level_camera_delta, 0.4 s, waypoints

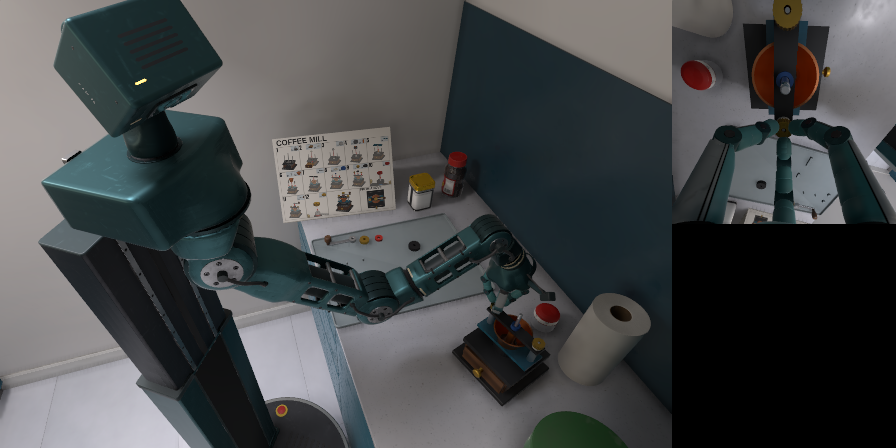R 352 797 566, 0 100 0, -100 0 -6, 14, tips 0 -16 153, 13 8 152, -12 7 151. Base. Camera 991, -3 68 73, 100 4 0

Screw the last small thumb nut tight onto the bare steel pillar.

R500516499500514500502t500500499i500500500m497501503 B500500500
